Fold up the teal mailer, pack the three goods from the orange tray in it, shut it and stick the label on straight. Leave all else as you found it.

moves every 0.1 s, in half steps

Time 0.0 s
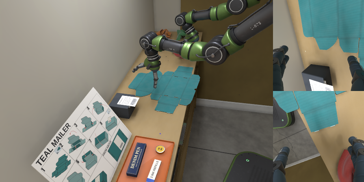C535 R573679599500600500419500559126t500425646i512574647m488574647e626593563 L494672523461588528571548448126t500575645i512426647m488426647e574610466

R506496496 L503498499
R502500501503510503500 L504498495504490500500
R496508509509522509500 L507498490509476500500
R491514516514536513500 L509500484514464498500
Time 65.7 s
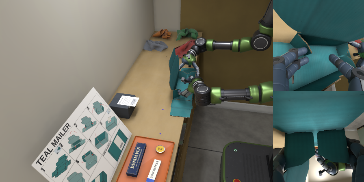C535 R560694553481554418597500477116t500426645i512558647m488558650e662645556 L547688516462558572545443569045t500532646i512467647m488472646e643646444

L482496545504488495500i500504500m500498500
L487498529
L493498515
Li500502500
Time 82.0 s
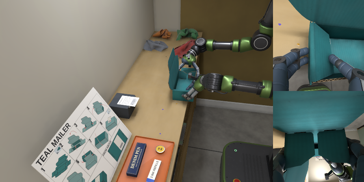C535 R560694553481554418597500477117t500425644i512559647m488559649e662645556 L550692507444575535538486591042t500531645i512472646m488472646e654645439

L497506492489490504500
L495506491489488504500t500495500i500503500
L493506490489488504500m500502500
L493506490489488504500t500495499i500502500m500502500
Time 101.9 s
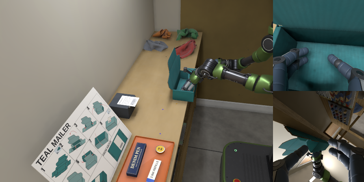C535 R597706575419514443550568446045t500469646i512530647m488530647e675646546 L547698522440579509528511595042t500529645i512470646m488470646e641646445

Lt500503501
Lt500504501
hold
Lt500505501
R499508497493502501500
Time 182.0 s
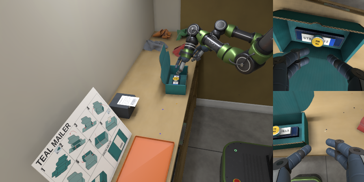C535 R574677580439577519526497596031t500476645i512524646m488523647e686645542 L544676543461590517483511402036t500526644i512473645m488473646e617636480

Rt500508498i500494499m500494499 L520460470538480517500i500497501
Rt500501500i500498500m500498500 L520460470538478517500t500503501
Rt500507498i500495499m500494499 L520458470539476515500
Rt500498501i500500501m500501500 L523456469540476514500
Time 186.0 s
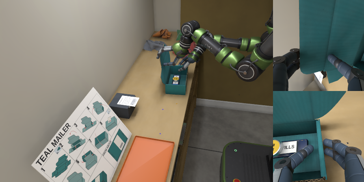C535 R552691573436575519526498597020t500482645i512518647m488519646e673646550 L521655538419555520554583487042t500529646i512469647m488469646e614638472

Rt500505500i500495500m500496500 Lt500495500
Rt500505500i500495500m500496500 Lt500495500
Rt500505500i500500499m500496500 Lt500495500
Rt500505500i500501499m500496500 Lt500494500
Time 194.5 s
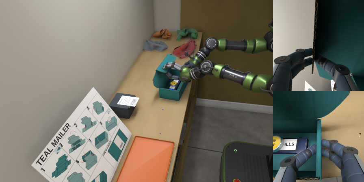C535 R552690559438574525535498594004t500491644i512513646m488511645e678646549 L523665526406486533487599505000t500497643i512482644m488482644e638646447

L500502500
Rt500513494i500488495m500489496 Lt500491495i500510497m500509497
Rt500501500i500499500m500499500 Lt500499500i500501500m500501500
Rt500499500i500501500m500501500 Lt500501500i500499500m500499500
Rt500498500i500502500m500502500 Lt500503500i500498500m500498500
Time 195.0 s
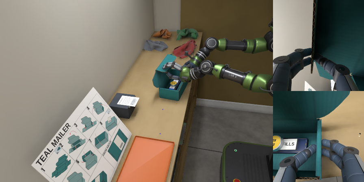C535 R552690559438574525535498594008t500489645i512514646m488513646e678646549 L523665526406486533487599505001t500498644i512479645m488479645e638646447

Rt500497500i500503500m500503500 Lt500504500i500498500m500498500
Rt500491500i500507500m500507500 Lt500512501i500494500m500494500
Rt500482500i500516500m500516500 Lt500526501i500483500m500483500
Rt500479500i500518500m500519500 Lt500528502i500474501m500475500
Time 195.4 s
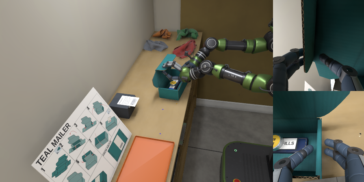C535 R552691559438574525534498594031t500476645i512525646m488523646e678646549 L523665526406487532487599505032t500516645i512467646m488466646e638646447

Rt500485500i500512500 Lt500525501i500475500m500476499
Rm500508500 Li500487500m500486499
Lt500509500i500501500m500499500
Lt500504500i500509501m500510501
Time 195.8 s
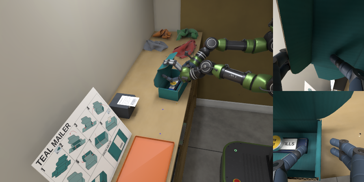C535 R552690559438574525534498594051t500465645i512533646m488534646e678646549 L523665526406487532488599505067t500535646i512451646m488451646e638646447

Li500501501m500514501
Lt500497500i500502501m500503501
Lt500483496i500512499m500510500
Lt500471490i500523497m500519498
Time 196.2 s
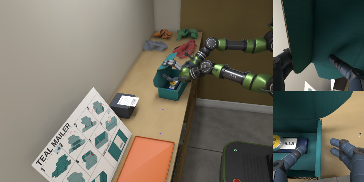C535 R552691559438574525534498594052t500465645i512533646m488534646e678646549 L523665526406487532488599505049t500526644i512459647m488460647e638646447

Lt500469487i500526496m500525496
Lt500515503i500502500m500503500
Lt500526508i500496502
Li500493502m500493502
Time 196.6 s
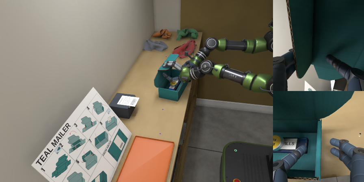C535 R552690559438574525534498594052t500465645i512533646m488534646e678646549 L523665526406487532488599505046t500529645i512467647m488466646e638646447

Li500496501m500496501
hold
L507492494498498495500t500503501
L522478486494496484500m500501500
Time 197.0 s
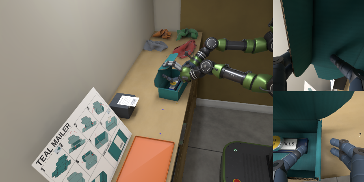C535 R552690559438574525534498594052t500465645i512533646m488534646e678646549 L523665526406489532489599504054t500535646i512464647m488463647e638646447

L536466479493498477500i500501500m500502500
L549458478490498474500i500502500
L557458480492500474500
L562464480493500477500t500500499
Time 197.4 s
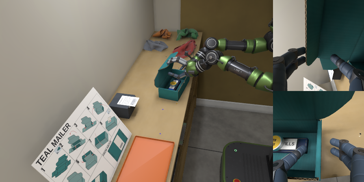C535 R552690559437574525534498594052t500465645i512533646m488534646e678646549 L531659522405505531505600498053t500536646i512465647m488465647e642646443

L564472480495500482500
L564478479495500487500
L556484477502500486500
L539496472512502479500
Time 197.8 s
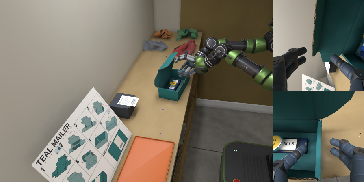C535 R552691559438574525534498594052t500465645i512533646m488534646e678646549 L542655518406515531515599497053t500536645i512466647m488465647e647646438

R508490497 L520504470524502471500
R518472495 L508508467529502469500
R528454491 L506508468530502467500
R534444489 L507510466530502467500
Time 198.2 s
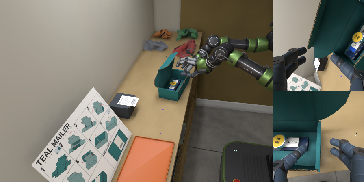C535 R555686558438574525534498594052t500465645i512533646m488534646e680646549 L543657513411527536533593513053t500536645i512466647m488465647e651645435

R528446495501494503500 L508508467530502467500
R516460514500482509500 L508510467531502466500
R502470529500470515500 L506510468531502466500
R494476539498462519500 L504510467530502467500
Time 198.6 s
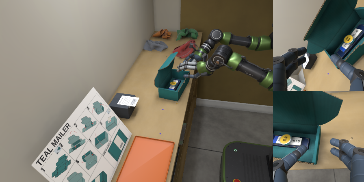C535 R557679560431570517523499597052t500465645i512533646m488534646e683646548 L545659507418538543552581528053t500536645i512466647m488465647e654645436

R491476540497460521500 L503510469530502467500
R490474542497460521500 L503510469530502467500
R493474541497460521500 L499510469532504468500
R493474541499460522500 L490510469532504468500
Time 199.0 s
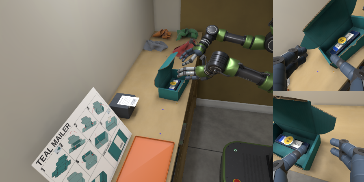C535 R555674567421561498499502600052t500465645i512533646m488534646e677646548 L545662502427544552567562541053t500536645i512466647m488465647e654645440

R493476541499460522500 L478512470530502467500
R490476542497460521500 L467512472530502467500
R490476542498460519500 L458512472530502467500
R490476542498460519500 L449512473530502467500
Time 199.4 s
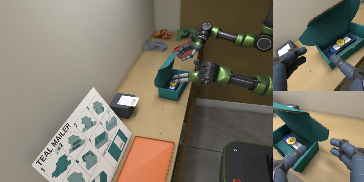C535 R553670574417551477474502597052t500465645i512533646m488534646e667646554 L539664497437547562578539549053t500536645i512466647m488465647e646646444

R492480533499466517500 L446512474531502466500
R495486520 L443512475531502466500
R499494508500492504500 L445512475531502466500
L443512475530504467500
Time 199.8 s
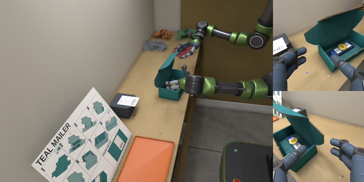C535 R552668577417545467463500593052t500465645i512533646m488534646e661645560 L529666494448547571584513553053t500536645i512466647m488465647e631646444

R503498499 L453510477526502472500
L472506485
hold
hold
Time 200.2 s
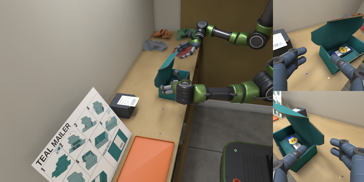C535 R552668577417545467463500593052t500465645i512533646m488534646e661645560 L524668491453545576585499553053t500536645i512466647m488465647e622644443

hold
hold
hold
R503500499 L502500501
hold
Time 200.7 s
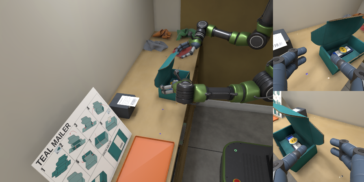C535 R552668577417545467463500593052t500465645i512533646m488534646e661645560 L524668491453545576585500553053t500536645i512466647m488465647e622644443

hold
hold
R479500504500502500500 L480500515500510500500
R456502505500504500500 L453500532500520500500
R443502501500506500500 L432500544500526500500
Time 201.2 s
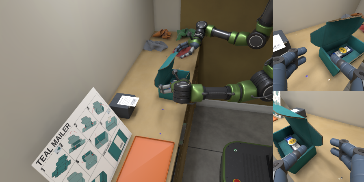C535 R549668577417545468464500593052t500465645i512533646m488534646e658644561 L522668494457545578587500549053t500536645i512466647m488465647e616643444

R449504492500506500500 L428502549500528500500
R461502478 L438502549500524500500
R474498466 L454498549500522500500
R480496461 L476498548498516499500
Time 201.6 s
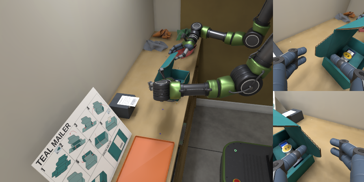C535 R541669575416546470466500594052t500465645i512533646m488534646e655644562 L510669503469545584594499535053t500536645i512466647m488465647e597635446

R483496460 L493496550498510499500
R489498471 L508498550
L515498549
L516500533
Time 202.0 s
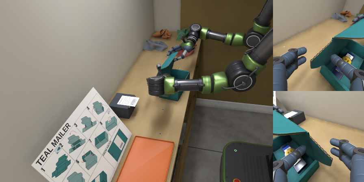C535 R538669569416545470466500594052t500465645i512533646m488534646e655644560 L510669511473546585595499530053t500536645i512466647m488465647e593633449

L510498517
hold
hold
hold
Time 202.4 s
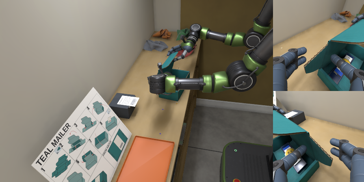C535 R538669569416545470466500594052t500465645i512533646m488534646e655644560 L511669514473546585595499530053t500536645i512466647m488465647e594634450

R502500495500504500500t500505500i500496500m500492500 L506498501502498501500t500492500i500506499m500509499
R504498491500508500500m500490500 L511498505502494501500t500490500m500511499
R506498487500512500500t500505500i500495500m500496500 L515498507500490500500t500495501i500506500m500506500
R506496487500514500500t500505500i500496500m500496500 L515498507500488500500t500496500i500505500m500505500
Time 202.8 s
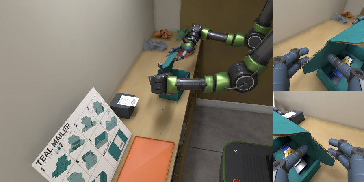C535 R538669568415546473470500595042t500470645i512530646m488527646e657644559 L512669514471545584594499533038t500528645i512471646m488474647e597635450

R504498486500522500500t500505500i500495500 L513498506499480502500t500497500i500505500
R504500486500530500500i500496500 L511500505500470500500t500495499i500503499m500504499
R505500489500536500500t500504499m500498500 L512500503500464500500t500487497i500508498m500509498
R507500490499538502500t500512496i500492498m500491498 L511498500500460500500t500500501i500501500m500501500
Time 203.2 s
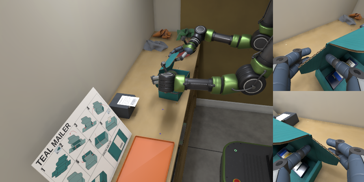C535 R538669567412546487485500599034t500475645i512525646m488525646e663646555 L513669515458546578588499547028t500522645i512476646m488477646e606639450

R508498493501540503500t500519493i500486496m500485496 L513498499502460501500t500503501m500498501
R508498493501540503500t500514495i500489497 L512498499502460501500t500506501
R510498493500540500500t500505499i500495499m500492499 L512498499502460501500t500504500
R510500493500540500500t500496503i500502502m500498501 L512498499499460502500t500503500
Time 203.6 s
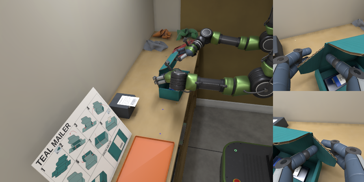C535 R540669566411545508509500600009t500490640i512514643m488516644e672646550 L514669515441546567575499567033t500526645i512476646m488474647e619643449

R510500493500540500500t500495504m500500501 L512498499499460502500
R510500492500540500500t500495503i500503502 L512500499499460502500
R510500492500538500500 L512500499500460500500m500503499
R509498491500538500500t500497502i500502501m500500501 L512500499500460500500t500493498i500504499m500507498
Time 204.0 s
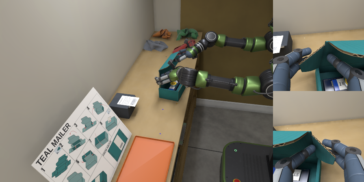C535 R541669565416546529532500595016t500485644i512517646m488517646e678646549 L515669514427546551557500582035t500528645i512476646m488474647e629645448

R507500490502540501500 L513500499502460501500t500487496i500509498m500511497
R506500487501540503500t500498501 L513498501502462501500t500482494i500512496m500514496
R504498486501538503500i500501500 L515498507502464501500t500490497i500507498m500509498
R501498483499534502500t500498500 L517498512500466500500t500509503i500492502m500495501
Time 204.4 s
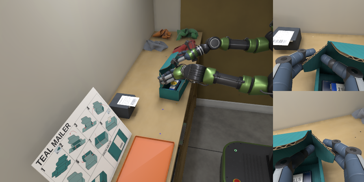C535 R542669564425545548553499585019t500483645i512518646m488519647e680646550 L517669514417546533536499593011t500513641i512486643m488483645e637646446

R497498477500528500500t500495501i500503501m500502500 L517500516499470502500t500514505m500492502
R496498479500522500500t500493500i500506500m500505499 L517500516499476502500t500511504m500492502
R498498486i500505500m500505499 Lt500507502m500496501
Rt500496500 L506498505
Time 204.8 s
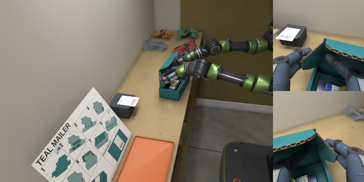C535 R542669561432545558565500576030t500477645i512523646m488526647e677646550 L519669516413545519522500598032t500524645i512476646m488473647e639646445

Rt500497501 Lt500504501
Rt500497501m500499499 L502498501m500502499
Rt500497501m500498499 Lt500503501
Rt500497501m500497499 Lm500503499
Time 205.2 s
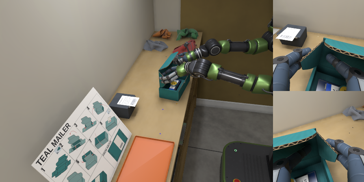C535 R542669561432545558565500576033t500476645i512524646m488527647e677646550 L519669516413545519522500598034t500526646i512476646m488473647e639646445

R502498501m500496499 L501498498m500503499
R506500507500494500500 L497500492500506500500t500502500m500504499
R507498510498492499500m500495499 L494498489500508500500t500501500
R504500502498500499500t500498500 L499500497500502500500m500504499
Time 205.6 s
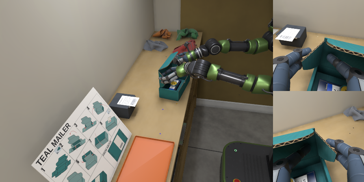C535 R542669562431545556563500578034t500474646i512524646m488525646e678646550 L519669515414545522524500597035t500528646i512476646m488475647e639646445

R499498488500510500500m500496499 L507498508500492500500t500499500m500503500
R498498486 L510498511500490500500m500503500
Lt500499500
Rt500501500
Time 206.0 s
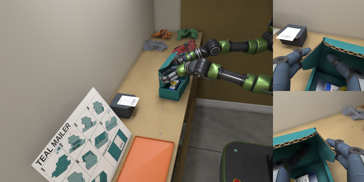C535 R542669561433546559566499575035t500473646i512524646m488525646e676646550 L519669516413545518521500598034t500527646i512476646m488474647e639646445

Rm500495500 Lt500499500m500505499
L502498501
Rt500505500i500496500m500499500 Lt500494499i500504500m500503499
R502498496500496500500t500505500m500500499 L504498502500504500500m500502499
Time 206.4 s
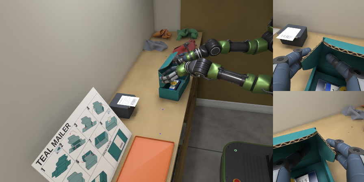C535 R542669561433545559566499575032t500475646i512523646m488525647e676646550 L519669516413545518520500598032t500525646i512477646m488474647e639646445

R502496495500490500500t500505500i500496501 L506496501500510500500t500494500i500504501m500501500
R504496495500486500500t500505500i500496501m500499500 L508496501500512500500t500496500i500504500
R504496495499486502500t500505500i500500499m500499500 L508496501500514500500t500496500i500505500
R504496495499486502500t500505500i500500499m500499500 L508496501500514500500t500495500i500501500m500502499
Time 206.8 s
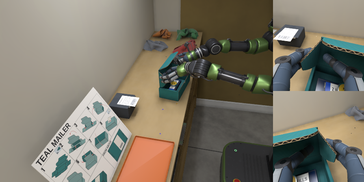C535 R542669560430546554561500579026t500482646i512521648m488528647e678646550 L520668517414546524526500596025t500518645i512480647m488473648e639646445

R505496494500486500500t500505500i500500499 L508496501500514500500
R505496494500486500500t500505500 L506496501500514500500t500496500
R504496495500486500500t500505500 L508496501500516500500t500495500m500502499
R502496495500486500500t500505500 L506496501500516500500t500495500i500502499m500501499
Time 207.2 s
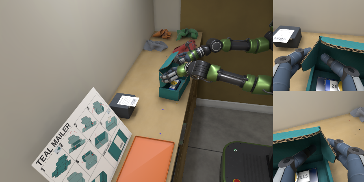C535 R542668559425546548554500584022t500488646i512524647m488529647e680646550 L521668517417546531535500594020t500513645i512479647m488472647e639646445

R503496493500484500500t500505500i500498500 L508496501500514500500t500495500
R503496493500484500500t500505500 L507496503500514500500t500495500m500501500
R502496495500486500500t500502499i500496499m500496499 L508496501502514501500t500497500i500503499m500501500
Rt500505496i500491497m500493498 Lt500498498i500506498m500504499
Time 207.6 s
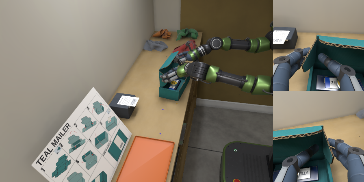C535 R542668558421546541546500589017t500493646i512526648m488528647e681646550 L522668517419545538543500590016t500507645i512477648m488471647e639646445

R503498497500496500500t500509494i500487496m500489497 Lt500494496i500511497m500508498
Rt500511494i500486496m500488497 Lt500489494i500515496m500512497
Ri500487496 Lt500490495i500514496
Ri500489497m500494499 Lt500493497i500512496m500508498
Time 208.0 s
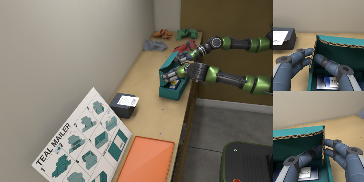C535 R542668558420546540545500589000t500502640i512520646m488519645e681646550 L522668517420545540545499590000t500498640i512483646m488480645e639646445

Rt500504499i500488497 Lt500496498i500511496m500506499
Rm500495499 Li500512496
Rt500505498m500495498 L505498504499500502500t500496498
R503500497501500503500t500506497i500488496m500494498 L508500506t500495498
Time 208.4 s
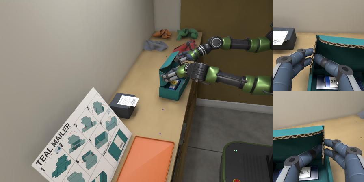C535 R543668558420546540545500589000t500502641i512519647m488518645e681646550 L522668517420545540544500590000t500498640i512483646m488482645e639646445

L510500507
R507502494503498503500i500487496 L513502506501500503500
R513506491504498506500t500505498 L517506501504500506500i500513496
R519512487505498509500 L523512497504500511500
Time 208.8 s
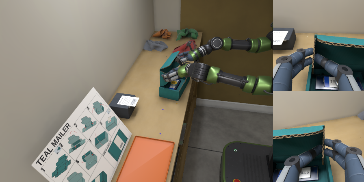C535 R543668557419543540545500589000t500502641i512520647m488518645e683646550 L524668518419543540544500590000t500498641i512482646m488482645e640646445

R524516485506500511500 L527516493505500513500t500494497
R524518485507500514500 L528518491507502514500
R524520485507498514500t500506497i500486495 L526520490507502514500i500514495
R524522486507498514500 L525522489508500512500
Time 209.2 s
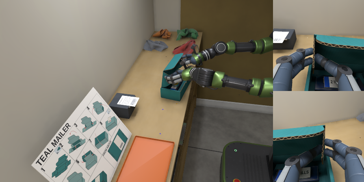C535 R547670555416535542545500589000t500502641i512520647m488518645e688645550 L528670516416535542544500590000t500498641i512482647m488482645e645646442

R523524488506498511500 L524526491506500511500
R521528487506500511500 L524528491506500511500
R518530488506498511500i500487496 L521530492505502513500
R517532490506498511500 L519532493506502511500
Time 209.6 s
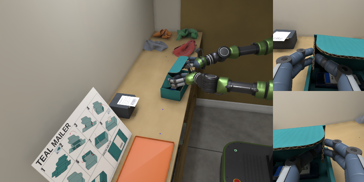C535 R551674554414527543545500590000t500502641i512520646m488518645e691644551 L531674514413526542544500590000t500498641i512483646m488482645e650646440

R515532491506498511500 L516532494504502511500
R511532494506500511500m500495499 L513532495504500511500
R510534493505498509500t500506496 L511534496504500511500i500513496
R509534495505500509500 L509534495504500511500
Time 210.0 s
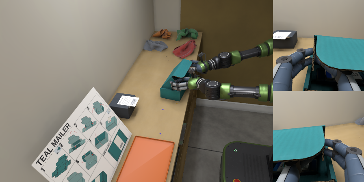C535 R553678553412519544544500590000t500502641i512519646m488518645e693644552 L533678513412519543544500590000t500498641i512483646m488482645e651646440

R507526499504500506500 L506528496503500508500
R504516500
R502508501501500503500 L503508499502502501500t500493497
Rm500494498 Lt500493496
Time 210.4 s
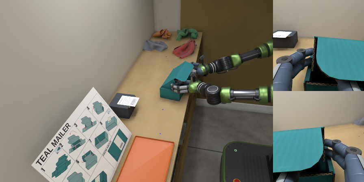C535 R554681553412515544545500589000t500502641i512518646m488518645e692644552 L534681512411514543544500590000t500498641i512483646m488482645e651646440

R502504501i500489497 L501504498
R502502501 L499504497m500505498
R501502503 L499504497
R502502501 L500504496
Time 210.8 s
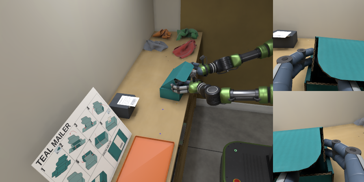C535 R554681553412514544545500589000t500502641i512517646m488518645e692644552 L534681512411514544545500589000t500498642i512484646m488482645e651646440

R504502502t500507496m500493498 L500504496
R504502502 L498504495
hold
hold
